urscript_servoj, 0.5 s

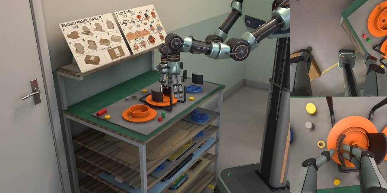R joints 30 1 64 9 -95 -40, 569 -217 106, -3 14 -99, 76 64 7, 18, tips 0 -18 145, 12 17 147, -12 17 147. L joints 53 0 55 0 -107 90, 657 237 269, 0 0 -100, 0 -100 0, 126, tips 0 75 145, 12 -74 147, -12 -74 147. Torso joints 903. Base. Camera 1051 1606 853, -17 -90 -40, -98 20 -4
servoj([0.5180, 0.0226, 1.1183, 0.1565, -1.6592, -0.7042]) # right
rq_move(218) # right
set_thumb([0.000, -0.018, 0.145]) # right
set_index([0.012, 0.017, 0.147]) # right
set_middle([-0.012, 0.017, 0.147]) # right
servoj([0.9164, -0.0015, 0.9544, -0.0023, -1.8691, 1.5719]) # left
rq_move(0) # left
set_thumb([0.000, 0.075, 0.145]) # left
set_index([0.012, -0.074, 0.147]) # left
set_middle([-0.012, -0.074, 0.147]) # left
set_torso([0.903])
set_base([0.000, 0.000, 0.0000])

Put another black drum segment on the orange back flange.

servoj([0.3465, 0.1331, 1.4607, 0.2624, -1.8397, -0.7029]) # right
rq_move(206) # right
set_thumb([0.000, -0.021, 0.145]) # right
set_index([0.012, 0.020, 0.147]) # right
set_middle([-0.012, 0.020, 0.147]) # right
servoj([0.9141, -0.0026, 0.9598, -0.0034, -1.8719, 1.5724]) # left
set_base([0.000, 0.000, -0.0002])
